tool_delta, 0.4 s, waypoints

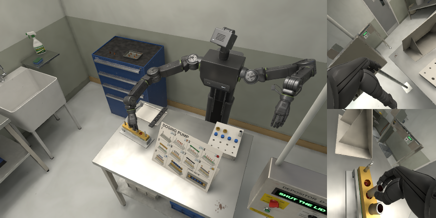R -261 1174 957, 1 100 1, 14 1 -99, 15, tips 13 27 103, 20 55 105, 5 54 105, -9 36 47, -18 35 43. L 556 894 753, 0 100 0, 50 0 87, 81, tips 13 10 103, 18 -89 104, 3 -90 105, -11 -90 102, -24 -88 86. Base. Camera 2197, -4 72 69, 100 5 0

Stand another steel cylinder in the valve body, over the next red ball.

R500495502496499500485t501512496i499495498m500495498r500500500l500500500 L500500500 B500500500
